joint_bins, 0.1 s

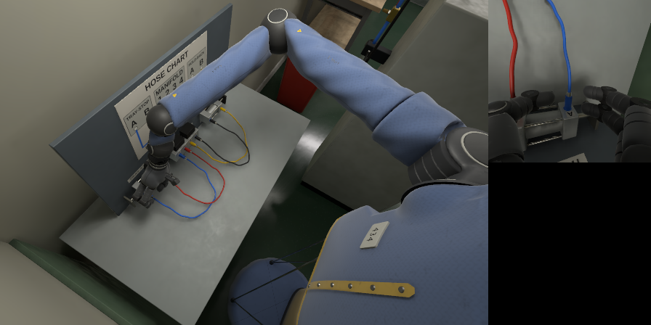R joints 85 29 -109 100 -51 -4 68, 740 6 89, 4 32 -95, -1 95 32, 43, tips 0 -35 160, 15 30 160, -15 30 160. Torso joints 883. Base. Camera 383 207 1011, 13 -49 -86, -86 -49 15

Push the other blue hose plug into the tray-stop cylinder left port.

133 130 126 137 128 123 134 77 128 128 128 128 128 128 128 128 128 127 128 128 128
